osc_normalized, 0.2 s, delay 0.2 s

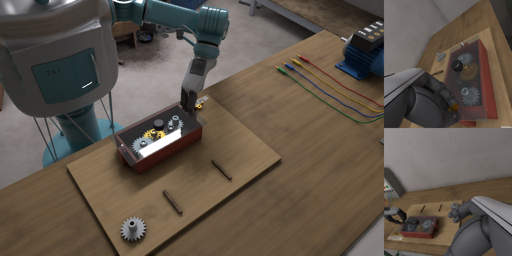R 436 -205 294, -12 82 -56, 98 0 -21, 96, tips 15 -12 123, 21 106 124, 4 106 125. L 591 209 86, 2 -3 -100, -63 78 -3, 5, tips 15 -37 124, 24 -55 125, 6 -57 125. Camera 1074 -132 655, -55 39 -74, 56 83 3

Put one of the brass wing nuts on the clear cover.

[0.000, 0.000, 0.000, 0.000, 0.000, 0.000, -1.00, 0.000, 0.000, 0.000, 0.000, 0.000, 0.000, 0.000, 0.000, 0.000, 0.001, 0.000, 0.032, 0.000, 0.000, 0.000, 0.77, 0.000, 0.010, 0.001, 0.001, -0.009, 0.000, 0.000, -0.011, 0.002]
